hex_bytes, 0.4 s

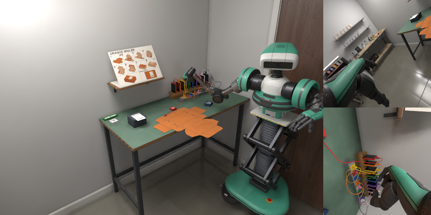R 232 668 2001, 50 65 57, -74 -1 67, 16, tips 17 25 106, 17 69 108, 7 43 74, -10 41 66, -21 39 60. L 702 634 1043, -27 96 -4, 95 27 14, 96, tips 15 12 123, 21 -106 124, 4 -106 125, -13 -107 122, -28 -104 102. Base. Camera 1763, -2 42 91, 100 4 0

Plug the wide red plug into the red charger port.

C3B91664A666C547E7D62800800800800800800800800800800800800800800800800800800800800800000800800800800800800800800800800800800800800800800800800
